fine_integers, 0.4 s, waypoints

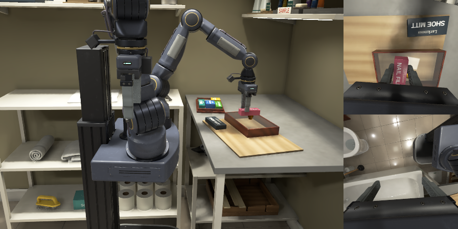R 67 -484 329, 0 0 -100, 0 100 0, 110. L 485 202 118, 0 0 -100, -18 98 0, 35. Base. Camera 177 -1148 531, -3 95 -32, 100 3 1
6713,-48385,32865,0,-31395,-28,11000,48499,20183,11798,-2821,31263,-14,3528,0,0,0

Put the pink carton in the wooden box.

6687,-48351,32879,0,-31407,-14,11000,40054,34529,12640,-1222,31391,8,3306,-1,-3,-2
